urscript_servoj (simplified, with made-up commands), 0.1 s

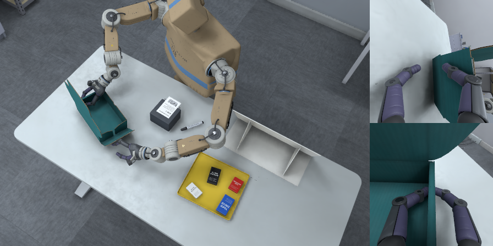R joints 102 11 -114 85 -48 -43 -115, 630 -114 33, 81 3 -58, 4 -100 0, 3, tips 0 -10 144, 0 9 145. L joints 79 50 -86 76 -17 22 -126, 615 221 49, 55 -73 -40, 2 -47 88, 44, tips 0 31 146, 0 -30 146. Torso joints 314. Base. Camera 850 1020 1602, -33 -41 -85, -83 55 5
right: servoj([1.7823, 0.1922, -1.9815, 1.4796, -0.8337, -0.7542, -2.0116])
right: rq_move(249)
right: set_thumb([0.000, -0.010, 0.144])
right: set_index([0.000, 0.009, 0.145])
left: servoj([1.3721, 0.8664, -1.5085, 1.3212, -0.3005, 0.3773, -2.1962])
left: rq_move(166)
left: set_thumb([0.000, 0.031, 0.146])
left: set_index([0.000, -0.030, 0.146])
set_torso([0.314])
set_base([0.000, 0.000, 0.0000])

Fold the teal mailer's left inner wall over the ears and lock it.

right: servoj([1.7712, 0.1858, -1.9934, 1.4801, -0.8195, -0.7816, -2.0087])
right: rq_move(255)
right: set_thumb([0.000, 0.009, 0.134])
right: set_index([0.000, -0.021, 0.127])
left: servoj([1.3766, 0.8358, -1.4964, 1.4109, -0.3005, 0.2306, -2.1651])
left: rq_move(144)
left: set_thumb([0.000, 0.036, 0.146])
left: set_index([0.000, -0.036, 0.146])
set_base([0.000, 0.000, 0.0003])
